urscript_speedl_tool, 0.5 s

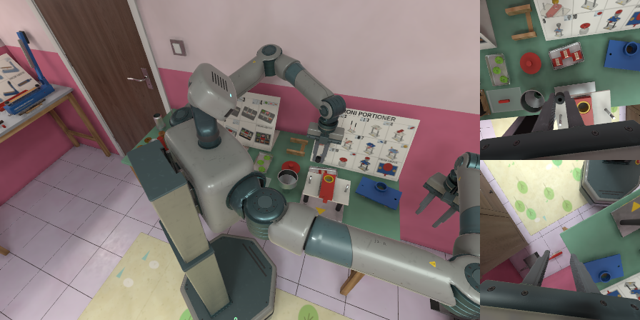R 597 789 432, 0 100 0, -49 0 87, 49. L 281 768 713, -2 100 1, 93 2 -36, 21. Base. Camera 987, -5 73 69, 100 7 0

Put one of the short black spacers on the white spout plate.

speedl(in_tool([0.000, -0.001, 0.000, 0.00, 0.00, 0.00]), a=5) # right
rq_move(157) # right
speedl(in_tool([-0.120, 0.190, -0.003, 0.00, 0.00, 0.00]), a=5) # left
rq_move(254) # left
set_base([0.000, 0.000, 0.000])
